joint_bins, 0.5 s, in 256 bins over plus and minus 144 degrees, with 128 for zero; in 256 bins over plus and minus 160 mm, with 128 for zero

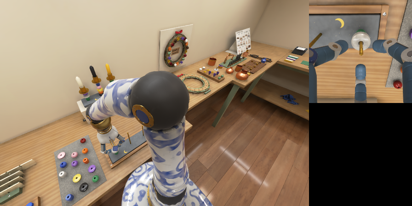R joints 13 4 31 129 -3 46 -40, 369 94 103, 1 1 -100, 50 87 1, 42, tips 0 -29 147, 25 14 147, -25 15 147. Torso joints 434. Base. Camera 6 102 683, 58 -43 -69, -60 -80 0

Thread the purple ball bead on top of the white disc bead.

120 137 132 117 121 132 133 54 128 131 128 126 127 127 129 127 128 128 128 128 128
